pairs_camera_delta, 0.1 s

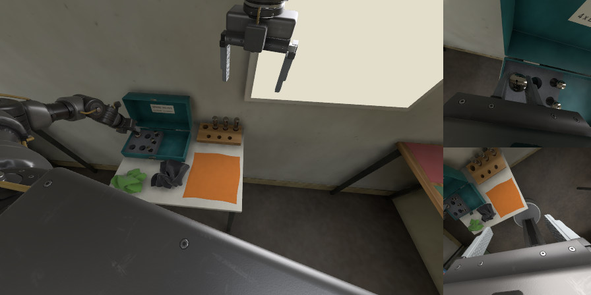R 66 -151 359, 0 57 82, 94 28 -20, 110. L -470 -97 870, 4 18 98, 100 8 -6, 31. Base. Head 20 55. Camera 741, 0 -57 -82

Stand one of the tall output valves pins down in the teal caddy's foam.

R: position x=+0 y=+0 z=+0 | L: position x=+0 y=+1 z=+1 rotation rx=-0.1 ry=-0.1 rz=+0.0 grip=+13 | base forward=+0 left=+0 turn_left=+0.0 | head pan=+0.2 tilt=-0.1
